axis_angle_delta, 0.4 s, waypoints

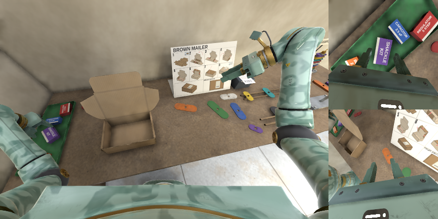R 534 -260 265, 19 66 -73, 89 -43 -16, 39. L 374 603 70, 21 23 -95, 74 -67 0, 62. Base. Head 0 54. Camera 145 0 567, 58 0 -81, 0 -100 0

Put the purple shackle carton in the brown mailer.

right position: 0.0 0.0 0.0
left position: 0.5 0.2 -3.4; rotation: -0.03 0.06 1.00 1.3; gripper: 5.8
base: 0.0 0.0 0.0
head: 0.1 0.0
